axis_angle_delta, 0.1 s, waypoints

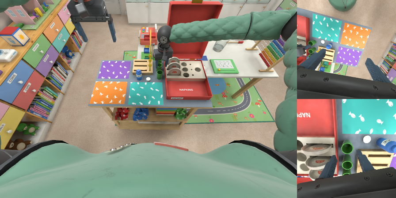R 703 -85 889, 0 0 -100, -23 97 0, 55. L 578 204 1162, 0 0 -100, 0 100 0, 110. Base. Head 0 60. Camera 130 2 1449, 49 0 -87, 0 -100 0

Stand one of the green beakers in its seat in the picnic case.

right position: 0.0 0.3 -1.4; rotation: -0.01 0.00 1.00 12.7
left position: 0.0 -0.1 0.0; rotation: 0.61 0.79 -0.02 0.2
base: 0.0 -0.1 0.0
head: -0.2 -0.1
